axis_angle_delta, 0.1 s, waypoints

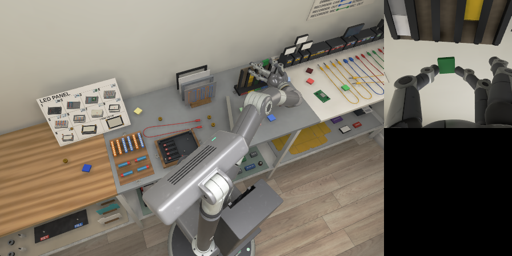R 471 -754 255, 96 -29 3, 29 96 0, 36, tips 0 -33 176, 30 101 173, 0 26 178, -30 101 173. Base. Camera -167 292 1334, 43 -33 -84, -61 -79 0

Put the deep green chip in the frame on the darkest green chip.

position: 0.9 -0.1 -0.6; rotation: 0.19 -0.98 -0.08 0.5; gripper: 2.2; thumb: 0.0 0.4 -0.1; index: 0.0 0.0 0.0; middle: 0.0 -0.7 -0.2; ring: 0.0 0.0 0.0
base: 0.0 0.0 0.0
